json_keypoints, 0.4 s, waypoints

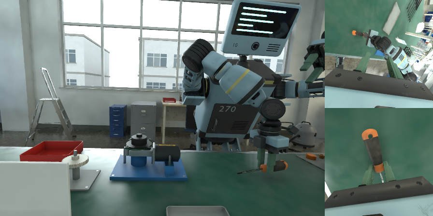R 497 -65 44, 0 5 -100, 97 23 1, 26. L 447 76 371, 24 -66 -72, 25 -67 70, 48. Base. Camera 1024 -447 318, -99 3 -15, 2 100 4
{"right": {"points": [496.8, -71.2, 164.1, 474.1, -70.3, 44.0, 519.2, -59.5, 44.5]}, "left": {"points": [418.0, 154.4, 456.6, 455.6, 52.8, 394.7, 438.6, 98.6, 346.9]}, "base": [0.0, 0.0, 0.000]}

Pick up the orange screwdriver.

{"right": {"points": [511.8, -112.7, 293.1, 486.4, -68.9, 183.8, 505.6, -63.0, 183.6]}, "left": {"points": [418.0, 152.6, 455.5, 455.7, 51.0, 393.6, 438.7, 96.8, 345.8]}, "base": [-0.2, -0.1, 0.000]}
